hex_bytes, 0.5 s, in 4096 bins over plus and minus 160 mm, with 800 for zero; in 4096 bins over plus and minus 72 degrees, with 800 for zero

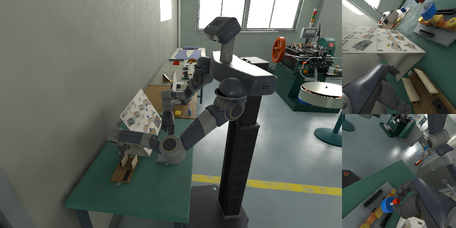R -18 666 981, -9 100 -1, 12 0 -99, 11, tips 15 32 124, 24 58 125, 6 59 125, -10 43 56, -22 41 51. L -284 720 871, -24 97 4, -16 0 -99, 90, tips 15 6 125, 24 -99 125, 7 -100 125, -10 -40 66, -21 -39 59. Base. Camera 805, -1 47 88, 100 2 0

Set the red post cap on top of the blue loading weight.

8017FE833800800800FFF8008008008008008008008008008008008008008008008037FA7FA8008008000FF800800800800800800800800800800800800800800800800800800
